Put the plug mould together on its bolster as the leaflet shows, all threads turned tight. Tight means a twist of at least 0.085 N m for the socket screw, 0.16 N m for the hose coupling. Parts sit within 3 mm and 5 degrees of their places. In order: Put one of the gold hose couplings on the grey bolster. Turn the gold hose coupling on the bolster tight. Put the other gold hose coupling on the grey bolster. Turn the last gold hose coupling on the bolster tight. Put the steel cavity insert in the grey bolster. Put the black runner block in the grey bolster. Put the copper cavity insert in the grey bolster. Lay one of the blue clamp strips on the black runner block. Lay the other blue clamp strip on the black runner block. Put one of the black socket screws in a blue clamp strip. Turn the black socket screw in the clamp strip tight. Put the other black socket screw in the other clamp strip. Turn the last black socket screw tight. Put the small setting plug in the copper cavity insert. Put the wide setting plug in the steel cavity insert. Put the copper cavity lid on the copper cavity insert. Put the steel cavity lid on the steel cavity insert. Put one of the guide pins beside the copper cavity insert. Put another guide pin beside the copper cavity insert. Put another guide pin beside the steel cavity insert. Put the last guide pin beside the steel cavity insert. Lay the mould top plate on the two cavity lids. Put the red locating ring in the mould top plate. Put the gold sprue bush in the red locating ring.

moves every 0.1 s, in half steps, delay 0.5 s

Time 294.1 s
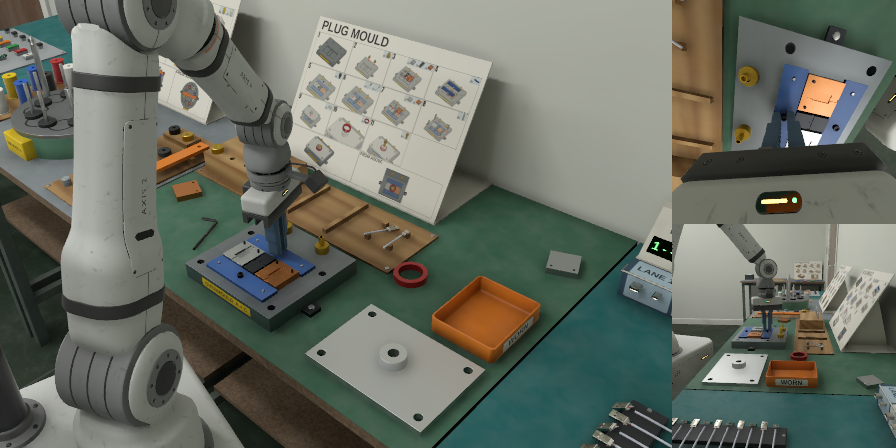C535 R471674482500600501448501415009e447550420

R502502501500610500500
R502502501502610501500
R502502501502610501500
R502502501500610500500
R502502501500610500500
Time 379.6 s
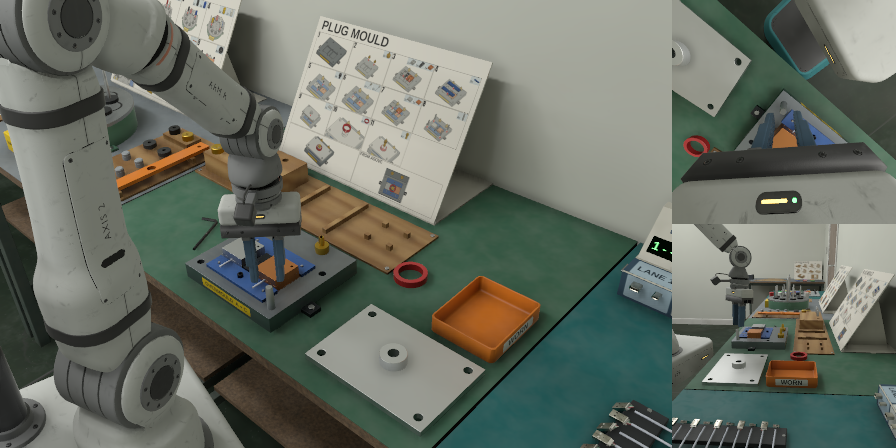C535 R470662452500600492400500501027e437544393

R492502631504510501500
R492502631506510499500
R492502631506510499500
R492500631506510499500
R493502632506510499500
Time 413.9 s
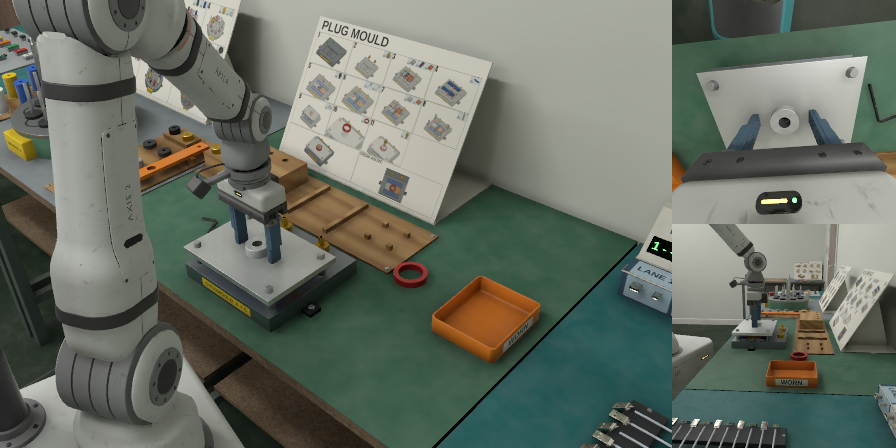C535 R464667475499600500429499570070e442547409

R628504496500442500500
R629506494500438497500
R629514494500436497500
R625524493500436500500
R619538494500440500500
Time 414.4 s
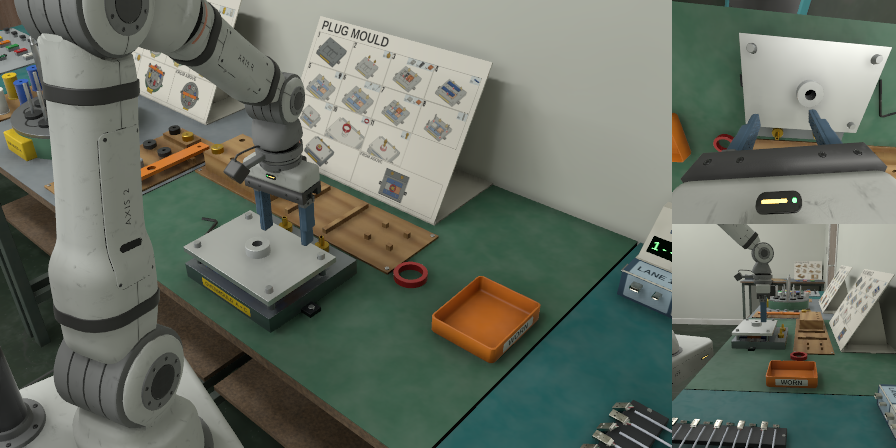C535 R479660474499600501415499553070e444546407

R599550496500450497500
R568560497500460497500
R538556500501474498500
R517544501501486498500
R504526501
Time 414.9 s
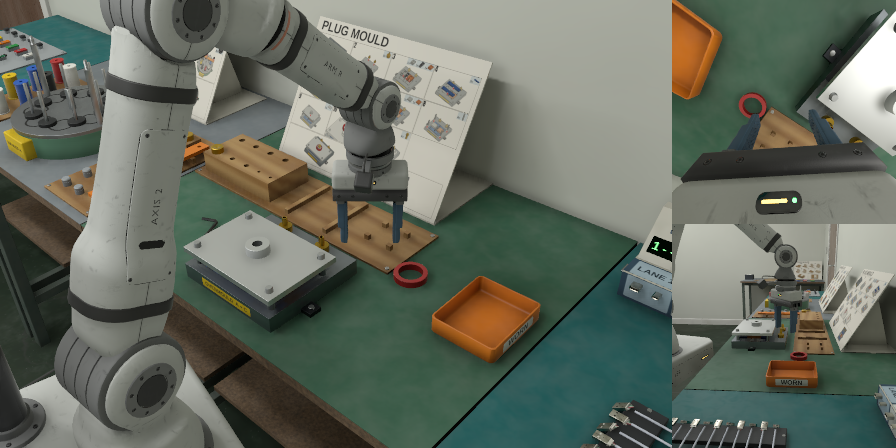C535 R512664473499600501400499500070e459551416

R498512499
R498502499500498500500
hold
R502498501500500500500
R500506503
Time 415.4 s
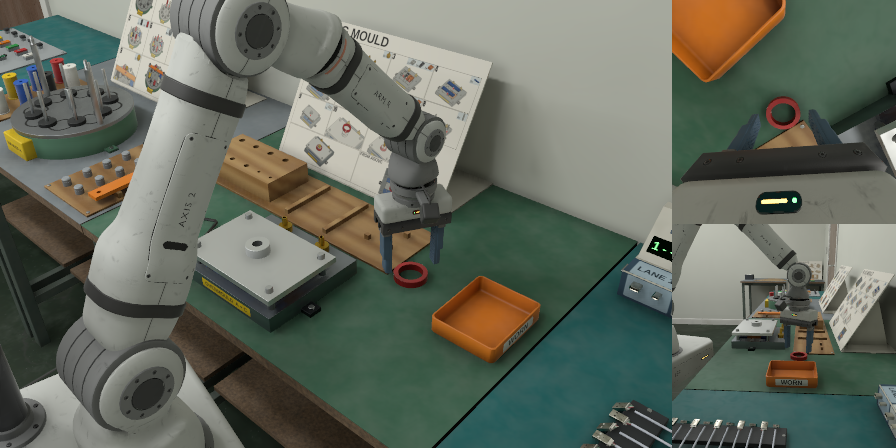C535 R525677473500600501403500474070e473558424

R501516506
R501524508
R501524506
R500516500
R498508499
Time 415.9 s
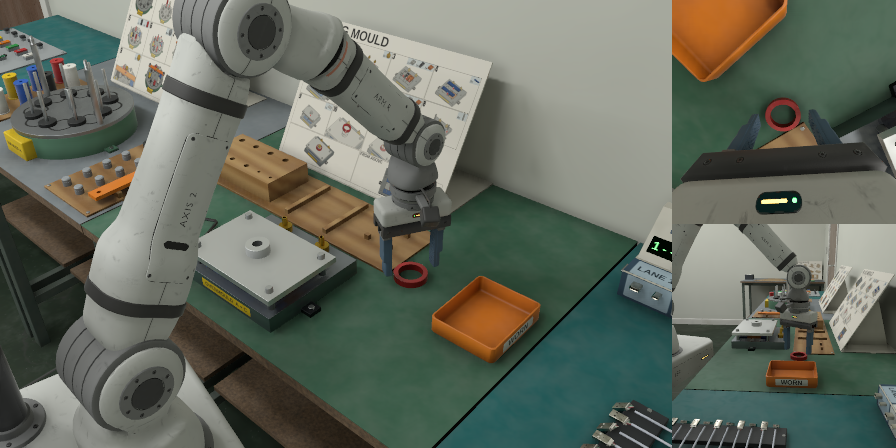C535 R525677473500600501404500474070e474559424

R500502500
hold
hold
R500500500500500500460
R500500500500500500460
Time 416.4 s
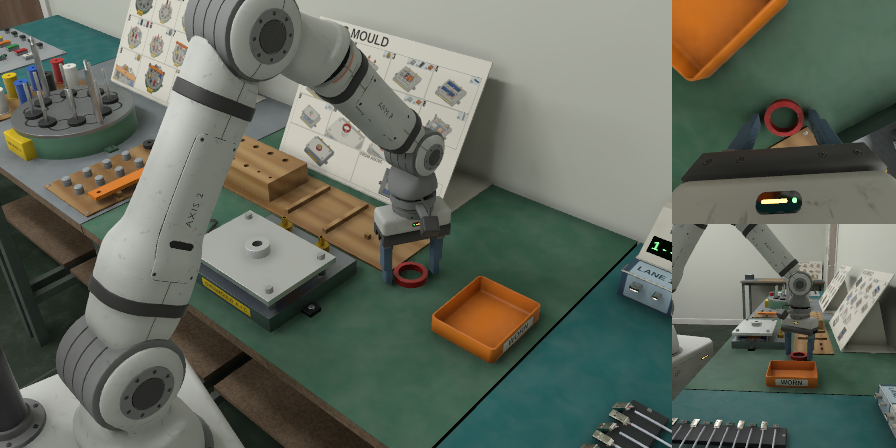C535 R526682474500600501403500474070e476561427

R500500500500500500460
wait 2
R500498500500500500460
R500498500500500500460
R500498500500500500490
R498490499500500500490
R498476499500500500490
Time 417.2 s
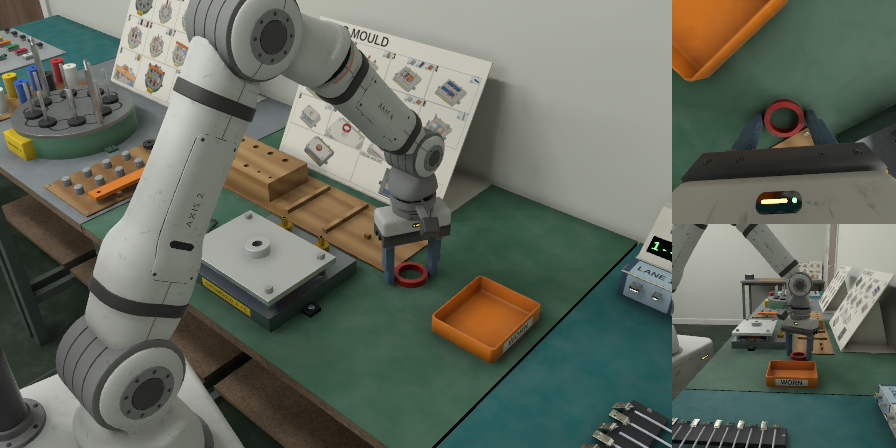C535 R526683474500600501403500474058e476561427

R490452500
R473426502
R446416501
R418422502
R398438504500500500500
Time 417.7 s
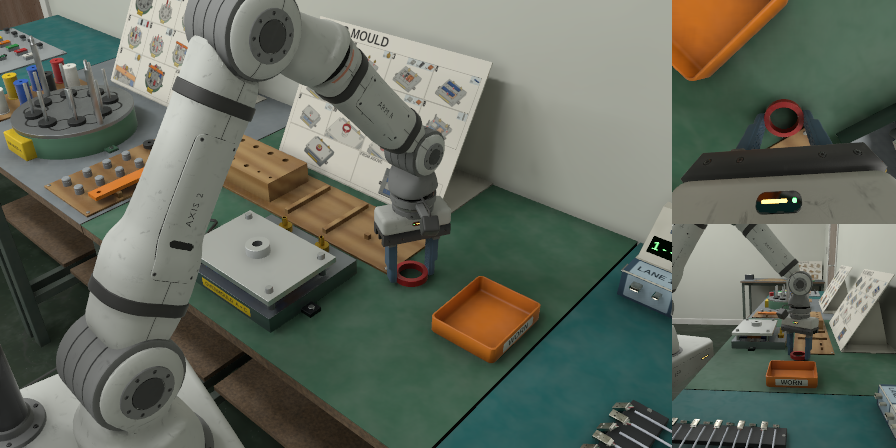C535 R525682474500600500403500474054e476561427

R385456504
R379470502
R376480502
R376488502
R378494504
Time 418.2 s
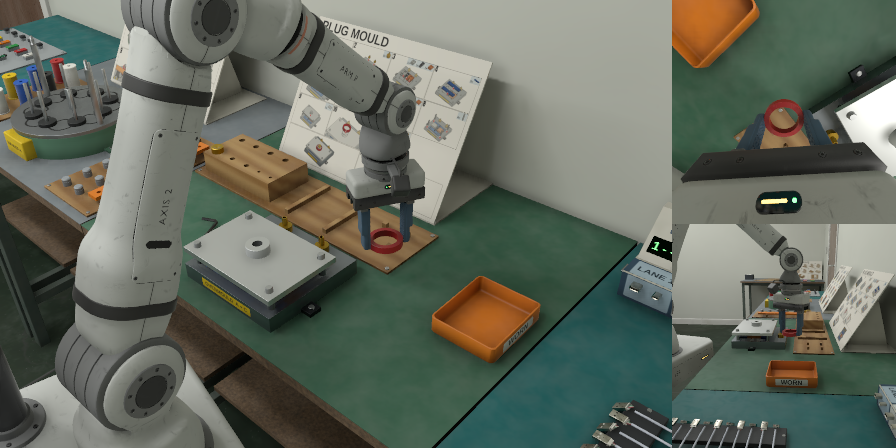C535 R512664474500600501404500474054e463553419

R391502503
R411512504
R439520503
R469524501
R490520500500500500500
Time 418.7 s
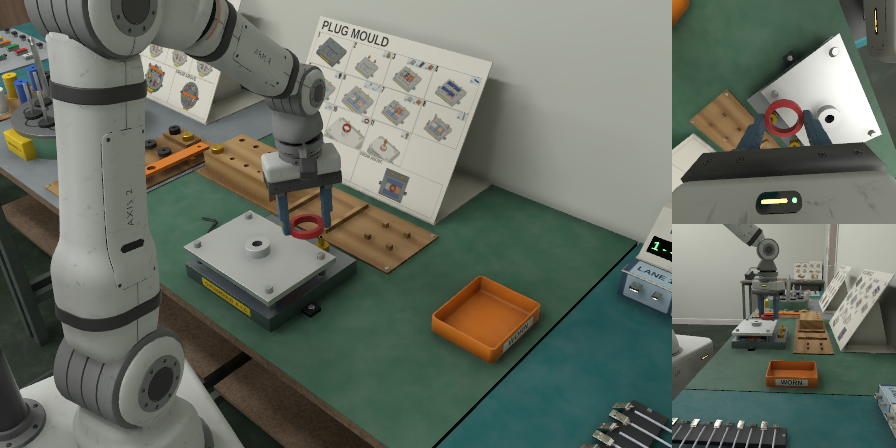C535 R481658474500600501403500474054e446547408

R499510502
hold
R500500500
hold
hold
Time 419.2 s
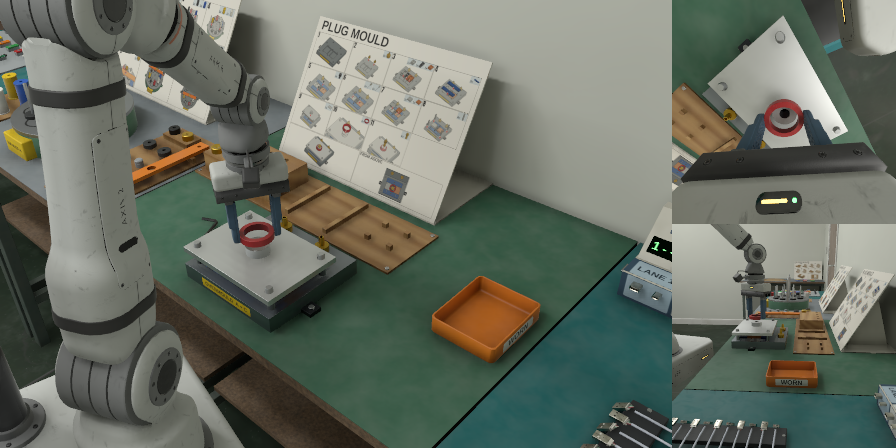C535 R464661475500600500404500474054e441546405

R498504499
R498510499
R500512500
R500510500
R500506500
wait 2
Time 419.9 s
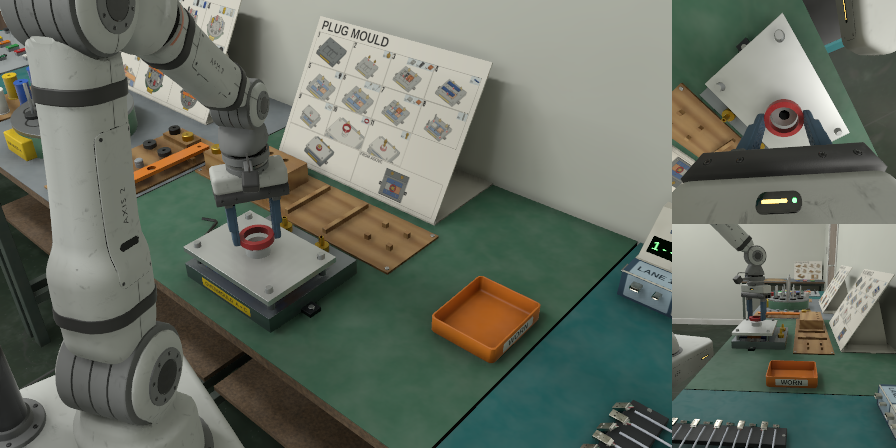C535 R464663475500600500403500474054e441546406

hold
R500506500
R500512500
R500514500
R500512500
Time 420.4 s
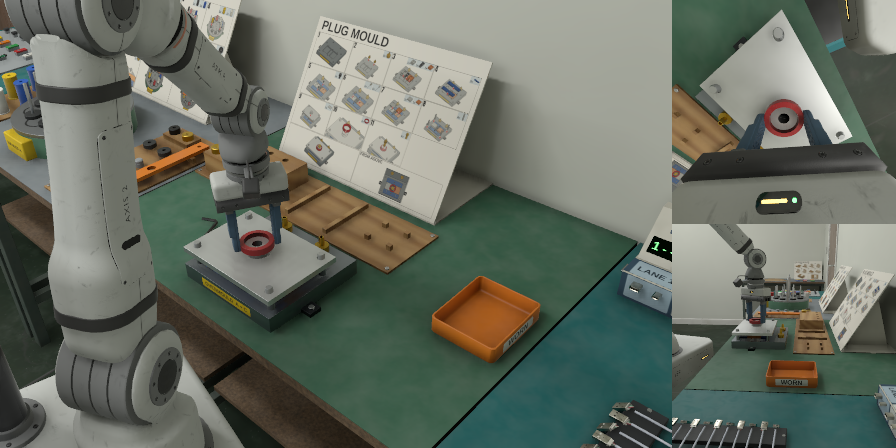C535 R464665475500600500403500474054e441546407

hold
R500502500
hold
hold
R500500500500500500510
hold
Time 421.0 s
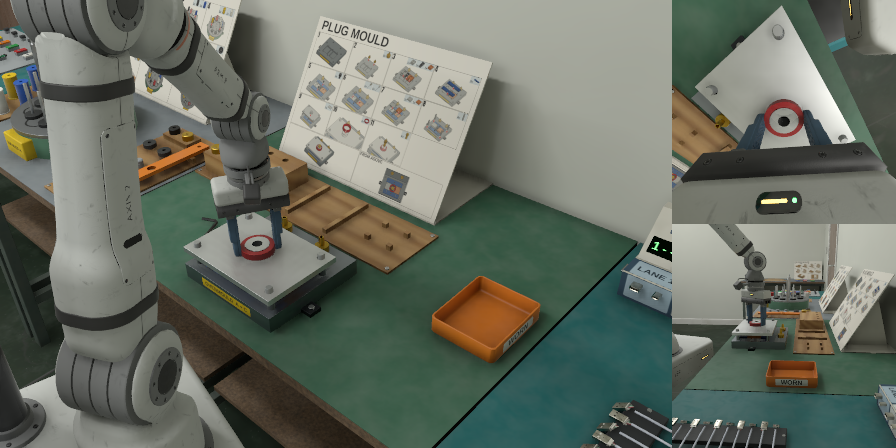C535 R464668475500600500403500474054e442547409

hold
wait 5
R500492500
R500476500
R494464518500502500500
R483464550500504500500
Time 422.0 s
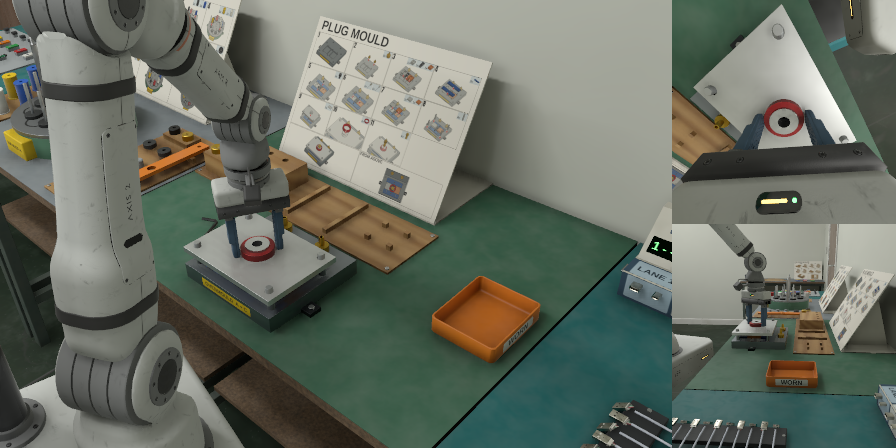C535 R464668475500600500403500474063e442547410

R474474586500506500500
R468488609500508500500
R465496620500508500500
R462500623502510501500
R462500623502510501500
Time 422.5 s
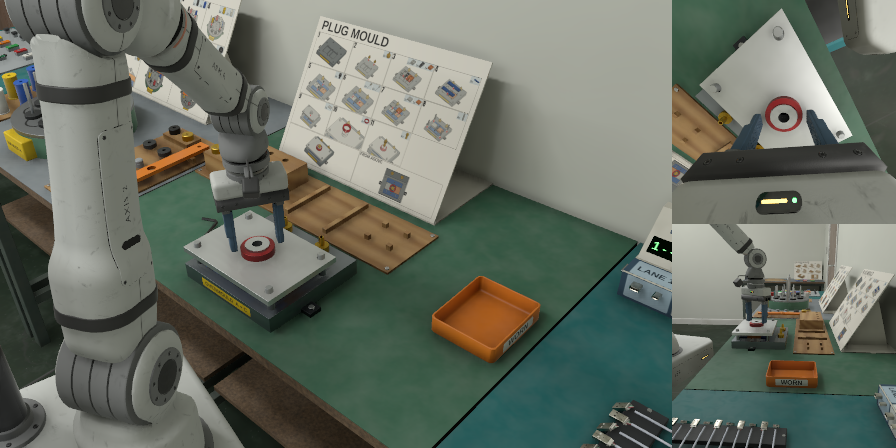C535 R464664476500600501403500474064e441546408

R462502623502510501500
R461502624502510501500
R462500623502512501500
R462500623503512500500
R462502623503510500500
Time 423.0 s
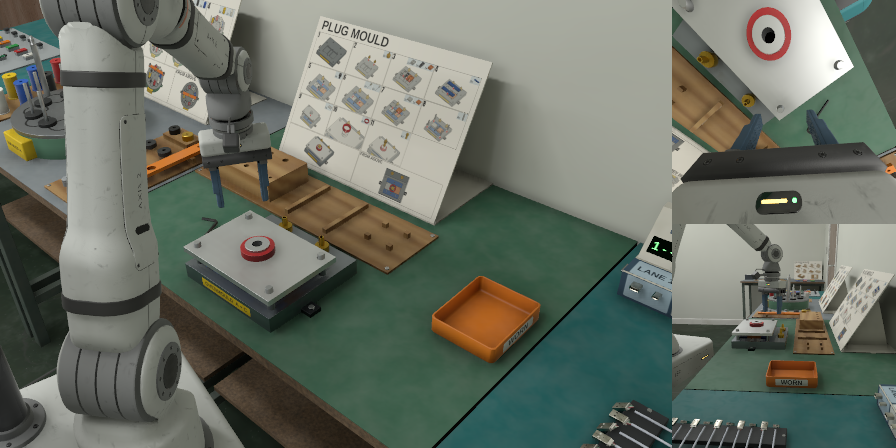C535 R455660503500600500402500481064e442551426

R464502621502510501500
R465500620502510501500
R468506607502508501500
R472514587502506501500
R483520560
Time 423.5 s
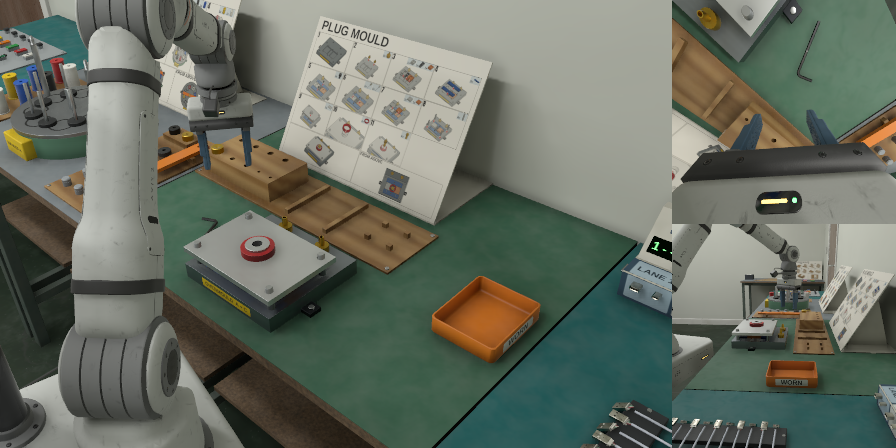C535 R445660535500600500400500491064e440565450

R490524533501502498500
R496518512
hold
R503502500
hold
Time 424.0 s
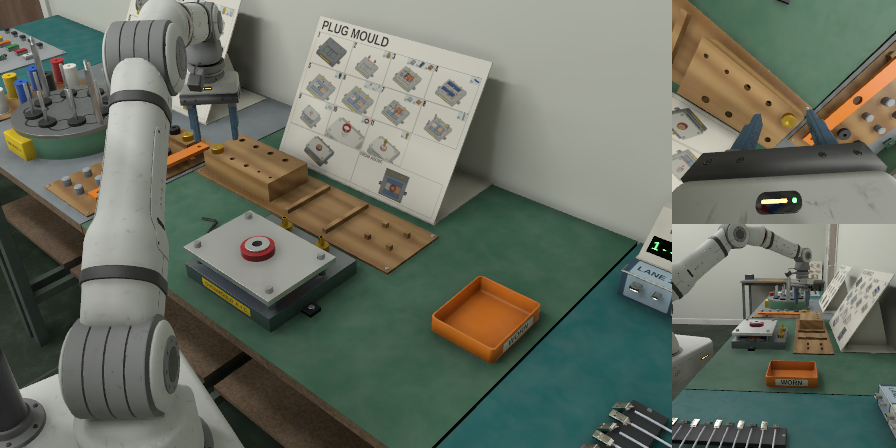C535 R435662563499600500400499498064e436587472

hold
R500510497500500500476
R500522497
R500528497
R501524498
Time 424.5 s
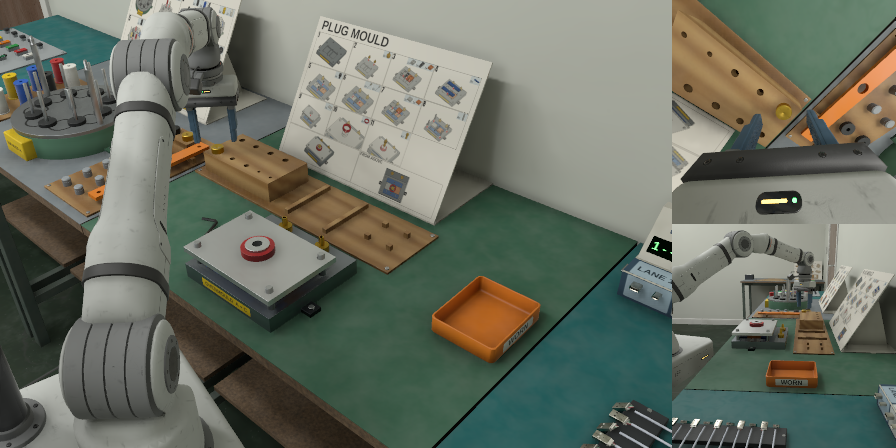C535 R434665568500600501400500499064e435593475

R500512500
R500504500
hold
hold
R500498500499500502460
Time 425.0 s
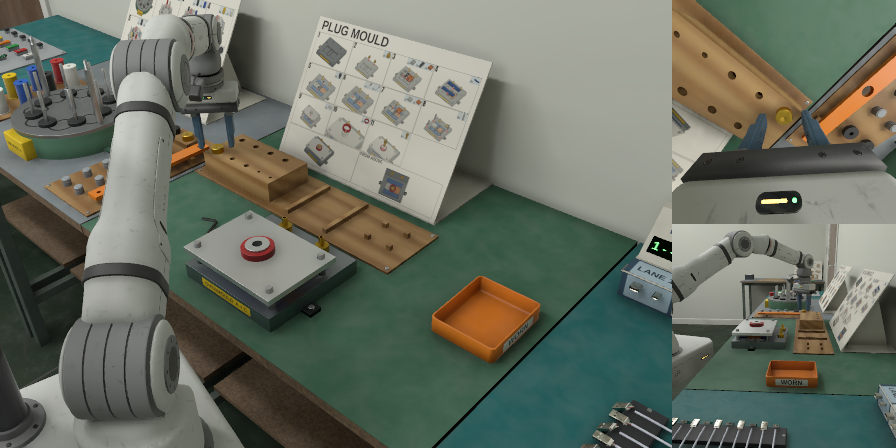C535 R434669567500600501400500499045e435593475

hold
hold
hold
hold
hold
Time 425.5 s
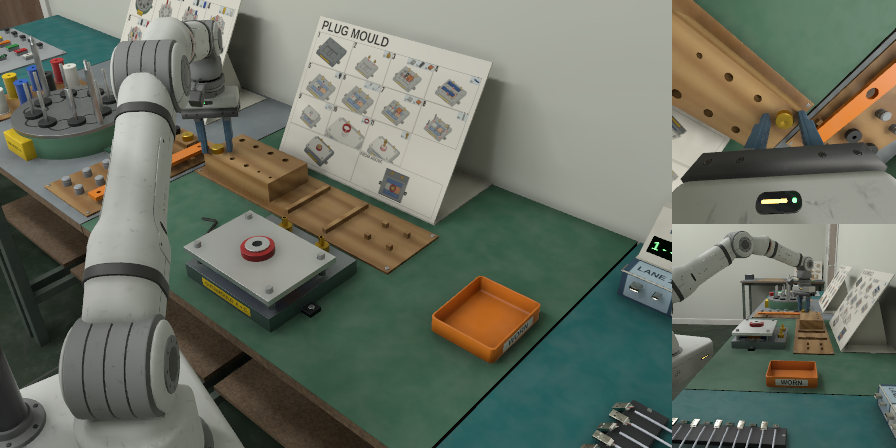C535 R434671567500600501400500499040e435593476

R500496500
R500482500
R500464500
R500448500
R501440496
R507432475
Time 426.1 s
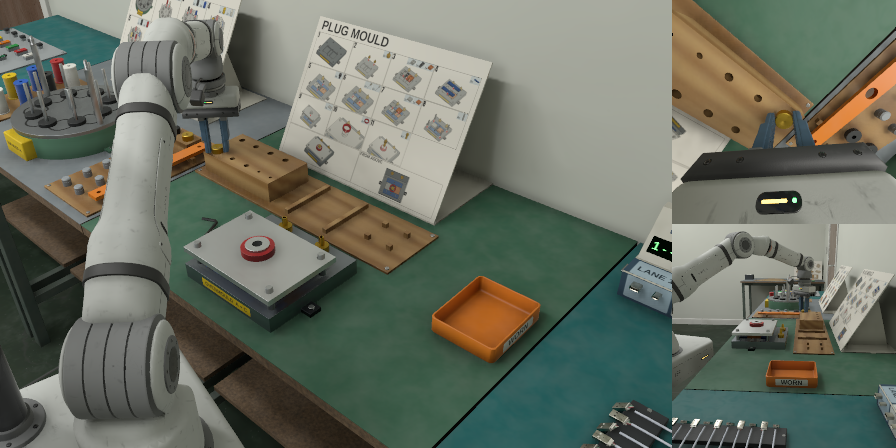C535 R434671567499600500400499499025e436594476

R515428448
R525440416
R534458392
R540476377
R540486374
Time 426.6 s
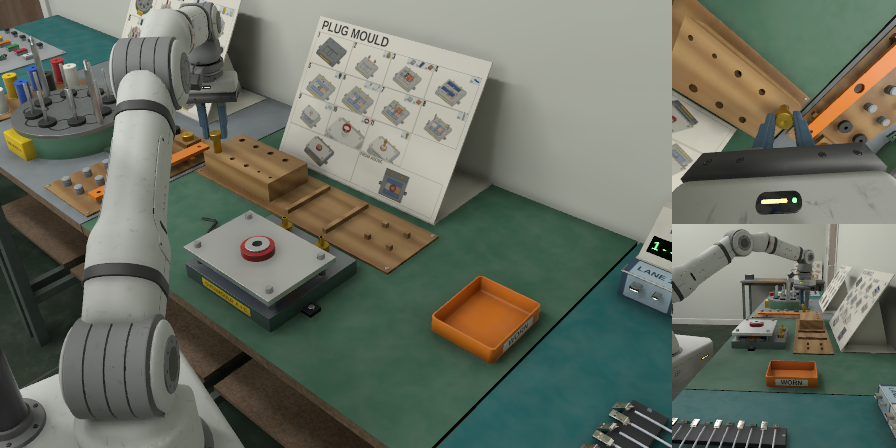C535 R434661567499600500400499499025e436591475

R538496373
R538498373498500499500
R538498373
R539498376
R540498374
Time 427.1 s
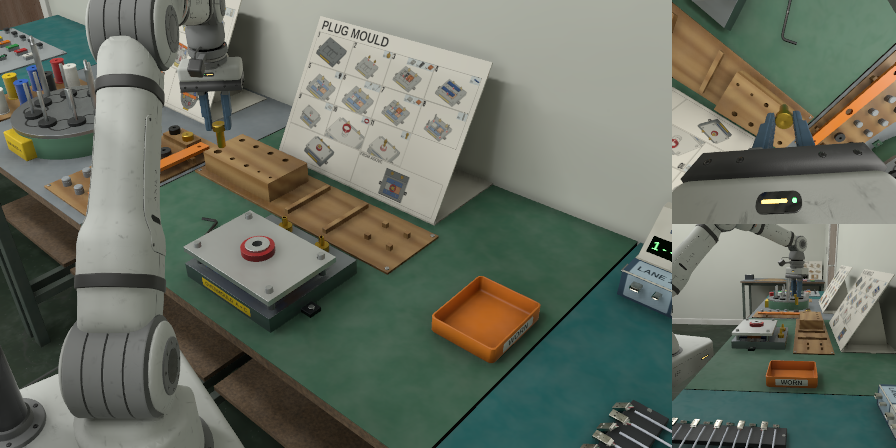C535 R442649545499600501400499499025e439568454

R540498374
R539498376
R537500381
R532506398
R526514418
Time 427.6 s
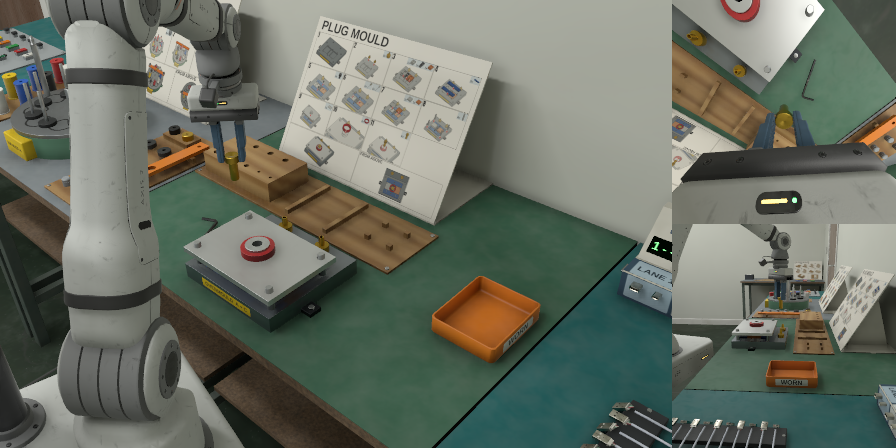C535 R452648512499600501400499499025e441552427

R515522451
R508522481
R502514497
hold
R500500500
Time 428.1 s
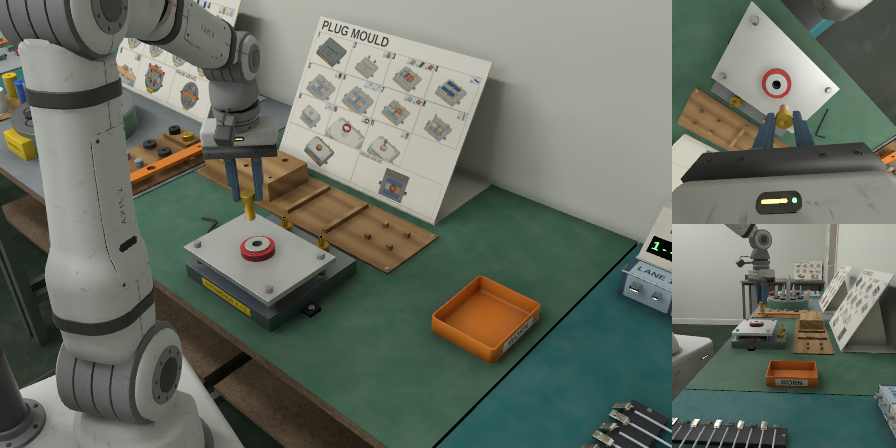C535 R462649481499600501400499499025e439545403

hold
hold
hold
R500504500
R497510500
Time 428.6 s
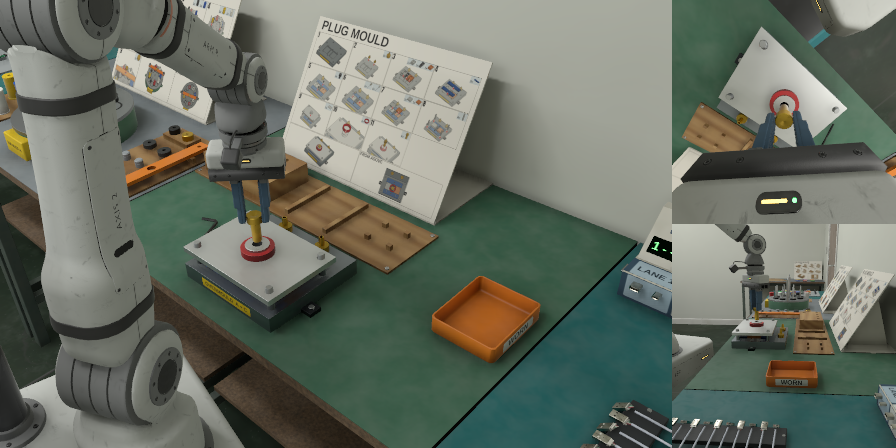C535 R464653475500600501400500499025e439545400

R497512500
R500508500
R500504500
R500502500
hold
hold
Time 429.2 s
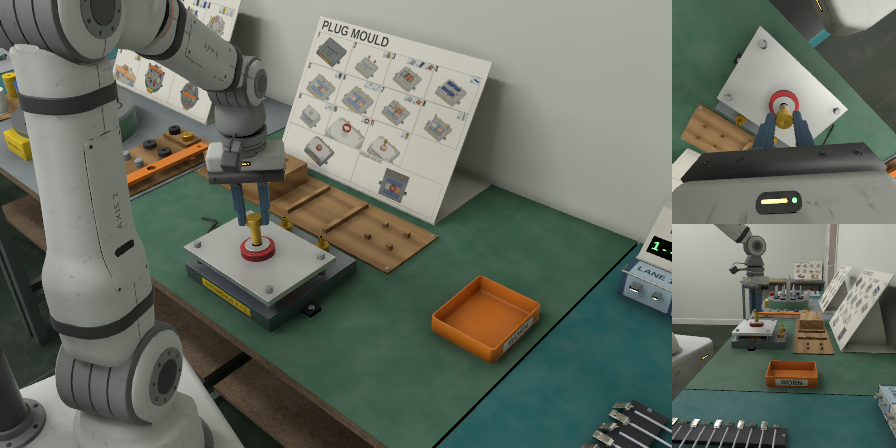C535 R464655475500600500400500499025e439545401

R500518500
R500536500
R500542500
R500534500
R500520500
hold
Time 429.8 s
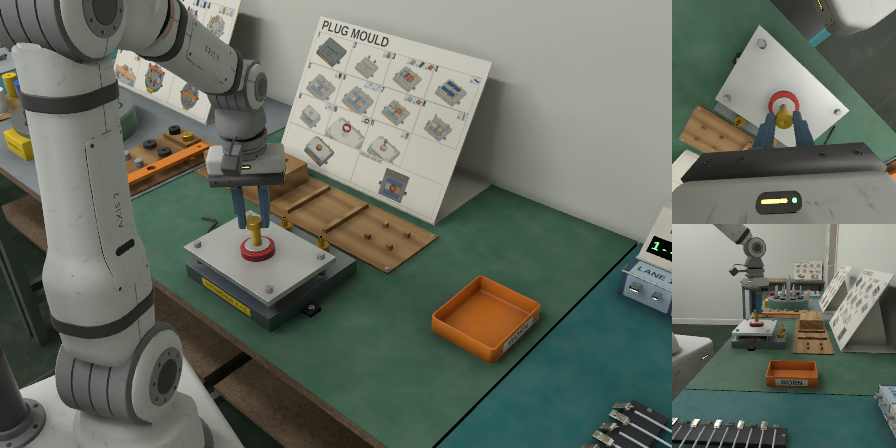C535 R464656475500600501400500499025e439545401

hold
R499500502500500500525
hold
hold
hold
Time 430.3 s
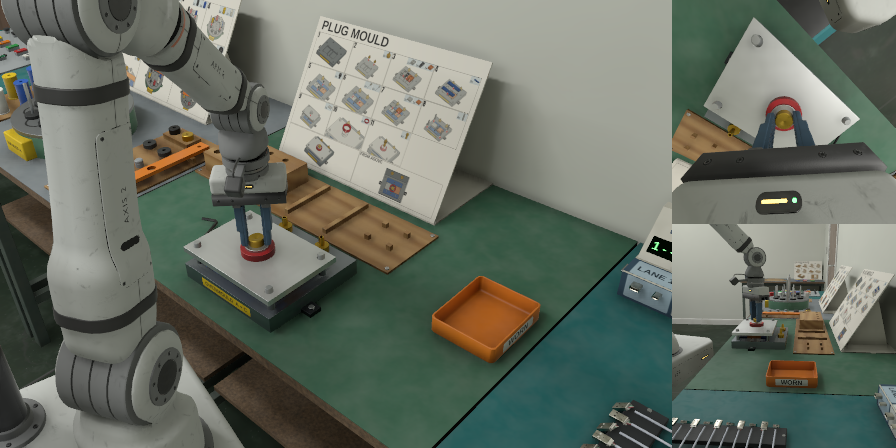C535 R464664475500600501400500499025e441546407

hold
hold
R500498500
R501484498
R501466498
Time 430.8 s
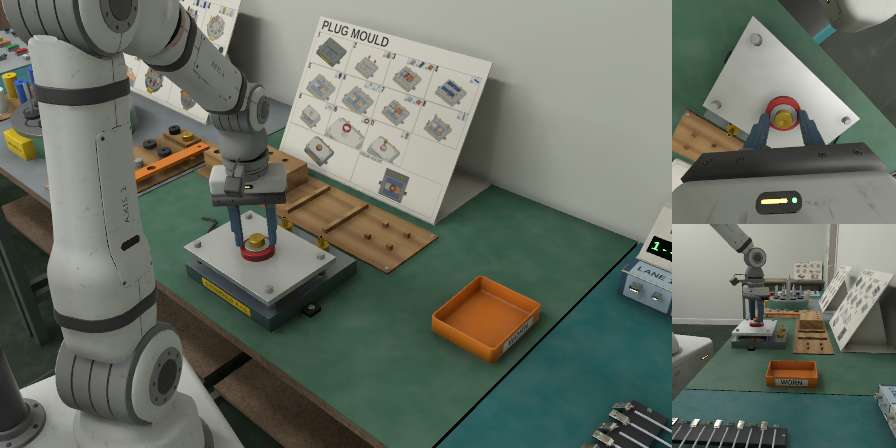C535 R464664475500600501400500499046e441546407

R498440499
R498418499
R498398493
R497392488
R493404479
R491428473
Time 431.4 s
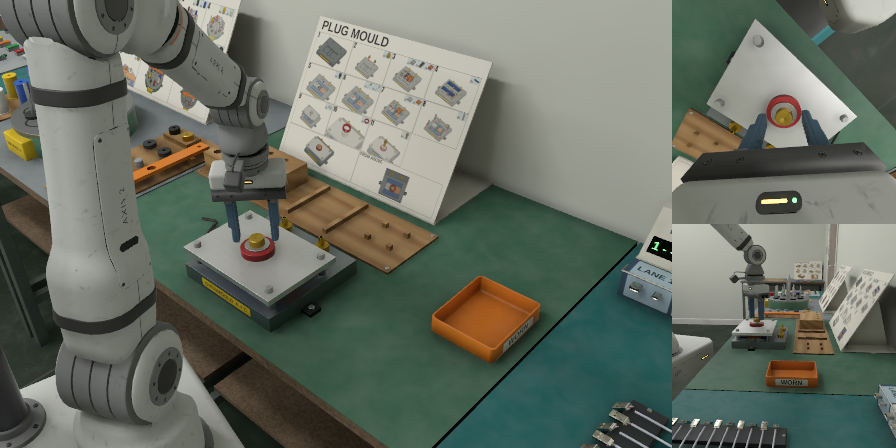C535 R464661475500600501400500499050e440546404

R491462473
R493488479
R496502489
hold
hold
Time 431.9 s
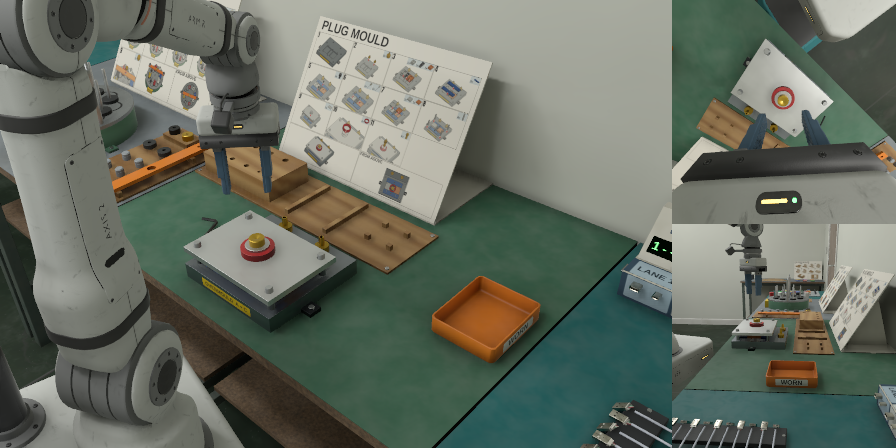C535 R463636472500600501400500499050e435544390

R500500500
hold
hold
hold
hold
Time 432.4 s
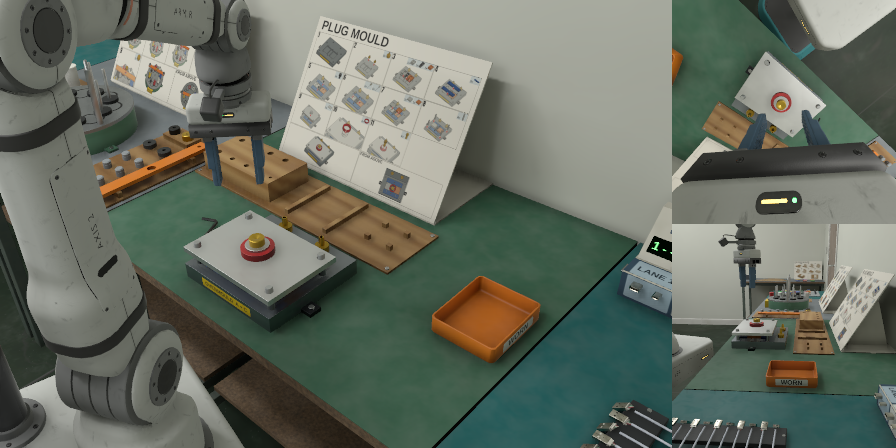C535 R461632468500600501400500499050e433545384

hold
hold
hold
hold
hold
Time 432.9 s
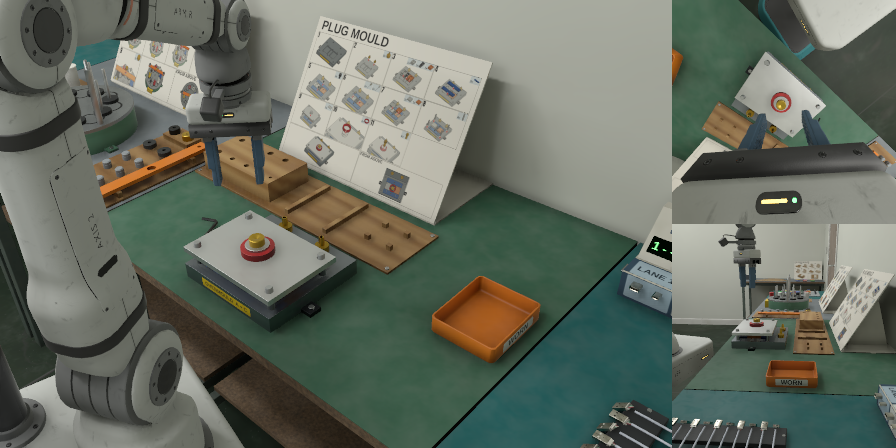C535 R461632468500600501400500499050e433545384

hold
hold
hold
hold
hold
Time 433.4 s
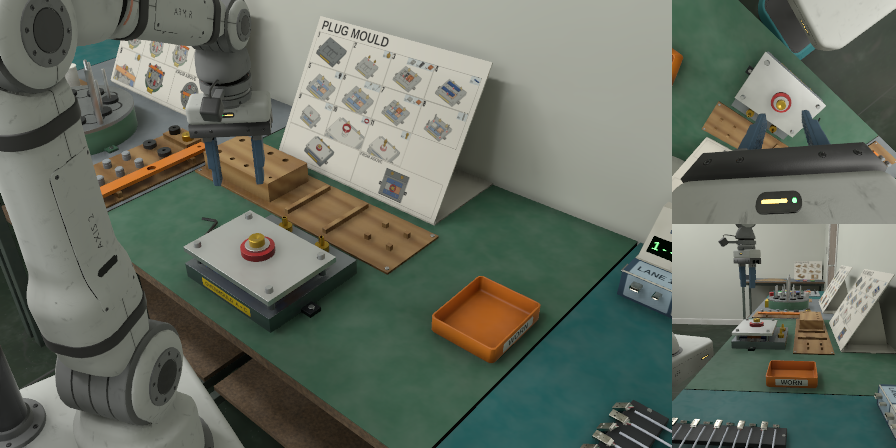C535 R461632468500600501400500499050e433545384

done
